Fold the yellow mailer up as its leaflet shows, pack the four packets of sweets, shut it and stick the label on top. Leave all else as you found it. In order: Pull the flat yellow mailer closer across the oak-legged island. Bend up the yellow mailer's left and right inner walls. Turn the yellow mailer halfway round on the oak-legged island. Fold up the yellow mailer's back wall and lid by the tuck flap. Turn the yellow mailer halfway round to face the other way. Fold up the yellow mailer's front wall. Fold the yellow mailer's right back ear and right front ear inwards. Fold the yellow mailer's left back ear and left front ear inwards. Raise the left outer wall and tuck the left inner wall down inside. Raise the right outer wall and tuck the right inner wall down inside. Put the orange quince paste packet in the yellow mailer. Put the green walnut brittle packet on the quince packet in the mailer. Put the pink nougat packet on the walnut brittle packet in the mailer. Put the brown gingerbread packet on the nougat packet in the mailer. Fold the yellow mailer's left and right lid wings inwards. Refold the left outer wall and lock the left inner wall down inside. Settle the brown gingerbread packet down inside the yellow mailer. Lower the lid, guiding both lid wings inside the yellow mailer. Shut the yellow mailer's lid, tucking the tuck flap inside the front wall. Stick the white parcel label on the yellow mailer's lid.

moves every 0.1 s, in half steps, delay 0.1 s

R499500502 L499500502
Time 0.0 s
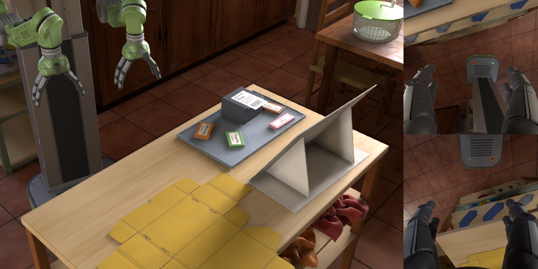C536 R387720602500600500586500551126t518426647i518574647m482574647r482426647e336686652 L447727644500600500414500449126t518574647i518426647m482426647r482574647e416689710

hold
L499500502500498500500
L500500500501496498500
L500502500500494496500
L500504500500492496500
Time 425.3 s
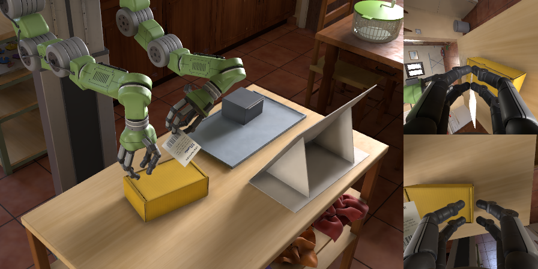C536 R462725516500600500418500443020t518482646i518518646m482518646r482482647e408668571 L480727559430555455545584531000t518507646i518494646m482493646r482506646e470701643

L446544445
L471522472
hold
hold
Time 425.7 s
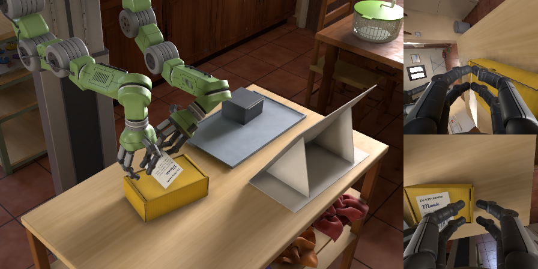C536 R462725515500600500418500443020t518482646i518518646m482518646r482482647e408668571 L471734550429555455546584530000t518507646i518494646m482493646r482506646e469703641

hold
hold
L499500502
L494500498
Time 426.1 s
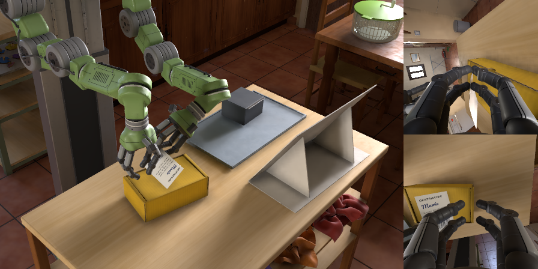C536 R462725516500600500418500443020t518482646i518518646m482518646r482482647e408668571 L471734550430555454546584530000t518507646i518494646m482493646r482506646e468703641

L485502490
L479506485
L481514489
R501500506 L489518495
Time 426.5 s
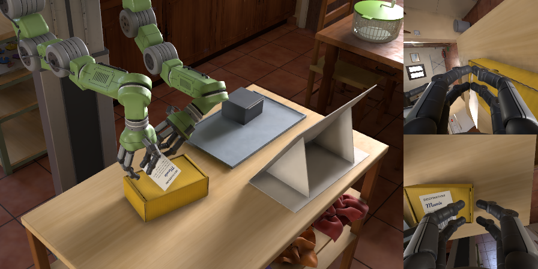C536 R462725516500600500418500443020t518482646i518518646m482518646r482482647e408668571 L468735548430555455546584530000t518507646i518494646m482493646r482506646e468704640

R509502511 L497512500
R516506516 L504508505
R519506518500502500500 L507508507
R519506518 L507508507
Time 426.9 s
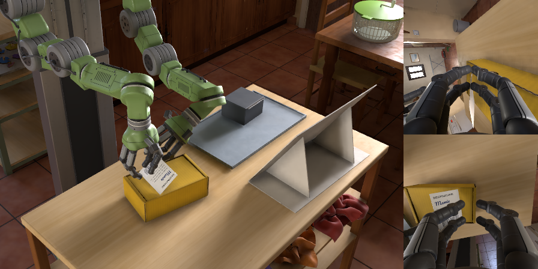C536 R465726518500600500417500444020t518482646i518518646m482518646r482482647e409668572 L468738548430555454546584530000t518507646i518494646m482493646r482506646e468705640

R517506517 L505506506
R517506517 L504506505
R517506517 L504508505
R517506517500502500500 L504508505
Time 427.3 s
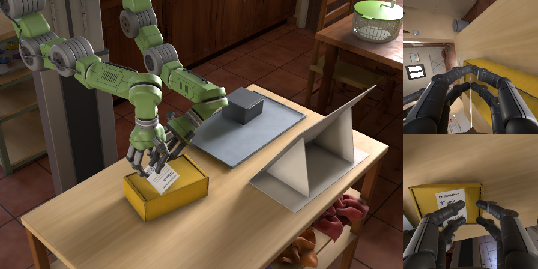C536 R469728521500600500417500444020t518482646i518518646m482518646r482482647e411669573 L470740549430555454546584530000t518507646i518494646m482493646r482506646e468705640

R517506517 L504508505
R520506517 L504510505
R519508518 L504510505
R512504514 L502506504
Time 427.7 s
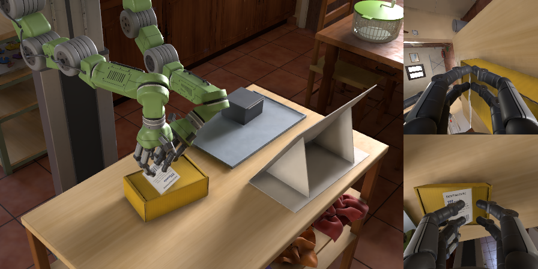C536 R473730524499600500417500445020t518482646i518518646m482518646r482482647e414669574 L471742549430555454546584530000t518507646i518494646m482493646r482506646e469705640

R506500509500502497500 L500502503
Re505540496 Le501512498
R497498500500500500500
R497498500
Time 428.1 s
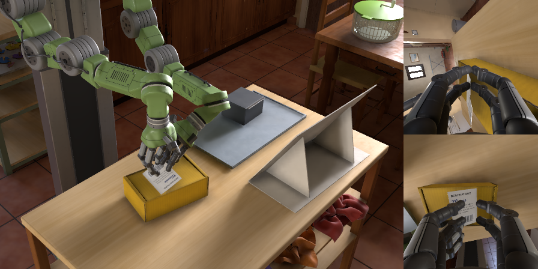C536 R475730526500600500416500446020t518482646i518518646m482518646r482482647e414669574 L471743550430555454546584530000t518507646i518494646m482493646r482506646e469707640

hold
R502508504
R509526509 L498498503
R512542514
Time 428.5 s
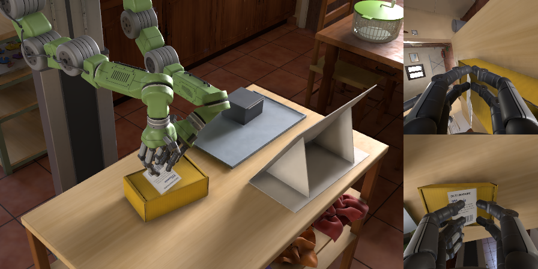C536 R476732526500600500416500445020t518482646i518518646m482518646r482482647e415670574 L471743550430555454546584530000t518507646i518494646m482493646r482506646e469707641

R509546511 L498498503
R506542509
R501532506 L496498502
R499522504
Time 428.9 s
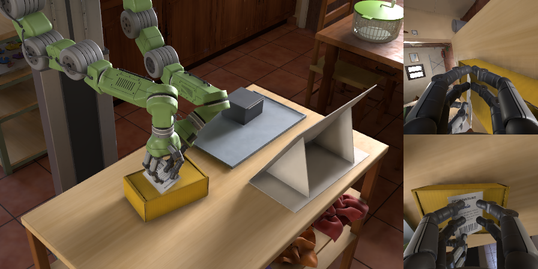C536 R478742528500600500416500445020t518482646i518518646m482518646r482482647e416673575 L471743550430555454546584530000t518507646i518494646m482493646r482506646e468707641

R499518502
R499518502
R499520502
R499516502
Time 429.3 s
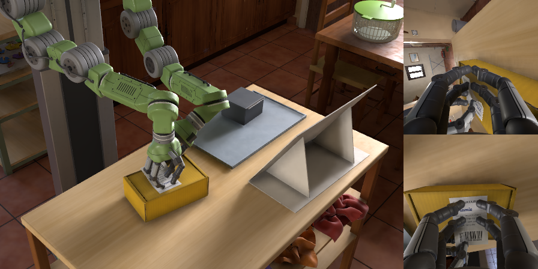C536 R478745528500600500416500445019t518482646i518518646m482518646r482483646e417675575 L471743550430555454546584530000t518507646i518494646m482493646r482508647e468707641

R498514503
Rm500501501
Rt500499501i500500501
Rr500498501
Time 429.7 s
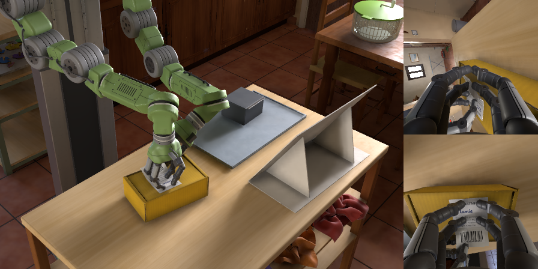C536 R478745528500600499416500445019t518483646i518518646m482518646r482483646e417675574 L471743550430555454546584530000t518507646i518494646m482494646r482509647e468707641

hold
Rm500501501 Li500503498m500502499r500495498
Lt500502500i500499500m500499500r500499499
Rt500498501r500497501 Lt500506500i500494500m500494500r500503499
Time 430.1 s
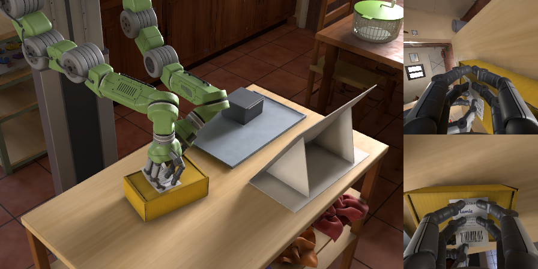C536 R478745528500600499416500445019t518483646i518518646m482518646r482483646e417675575 L471743550430555454546584530000t518507646i518494646m482493646r482509647e468707641

Lt500507501i500493501m500493501r500505500
Lr500505500
Ri500501501m500501502 Li500496500r500504500
L502500504i500498500r500503500
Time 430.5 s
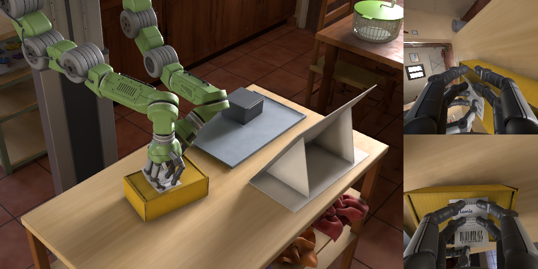C536 R478745528501600499416500445019t518483646i518518646m482518647r482482647e417675575 L470743550430555454546584530011t518514647i518487647m482487647r482514647e468707641

Rr500498501 L502500511
Rm500502501 L505500518
L507500522
Rt501498501 L506500523r500501499
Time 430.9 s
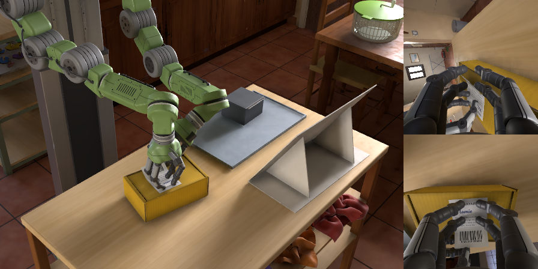C536 R479745528501600499416500445019t518482647i518517646m482517647r482481647e417675575 L471743552430555454546584530012t518514647i518486647m482487647r482515647e468708642

Rm500503501 L506500523
R494514501r500501500 L506500523
Ri500503502r500501500 L506500523r500499498
Rm500503501 L507490535t500504500i500495500m500495500r500503498
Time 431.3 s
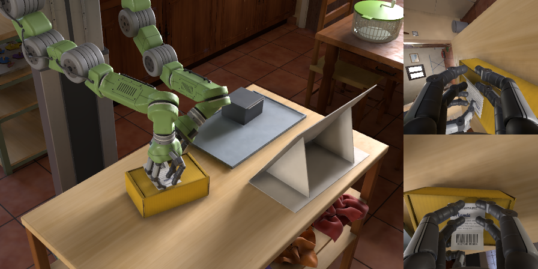C536 R479745528501600500416500445019t518482647i518517646m482517647r482480647e417675575 L472742556430555454546584529012t518514647i518486647m482487647r482517648e467708645

Rm500504501r500501500 L517470556t500510500i500490500m500489500r500509498
Ri500504501 L531454568t500515500i500485500m500484500r500513497
Rt500500499i500500499m500506501r500501500 L547448565t500517499i500482500m500482500r500516496
Rt499502499 L559450559t500514500i500484500m500484500r500514496
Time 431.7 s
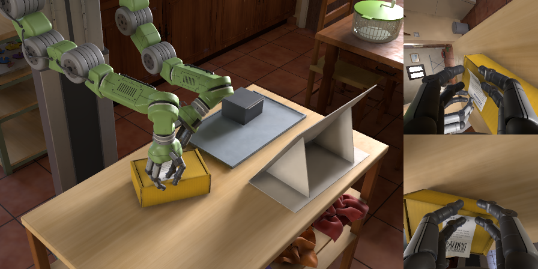C536 R479745528501600500416501445023t519480647i518519648m482518647r482483645e417675574 L478735568430555454546584530041t518529647i518472647m482472647r482532646e467706651

Ri500499499m500502500 L564454552t500509500r500514498
Rm500498500r500499502 L563456549r500509499
Rr500498503 L563454549m500498500
L550462540r500501501
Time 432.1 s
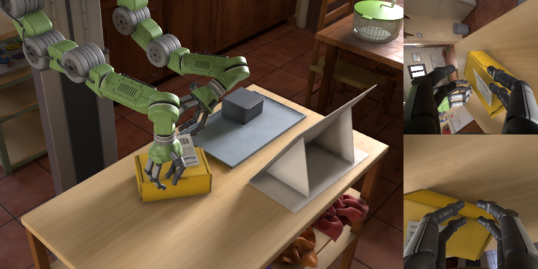C536 R479746528501600500416501445020t518482647i518518647m482520647r482484645e417675574 L491726578430555454546584530059t518538647i518463647m482462647r482545644e473698652

Rr500497503 L525480520r500498502
Lr500496502
Rr500496503 Lr500495502
Lr500495502
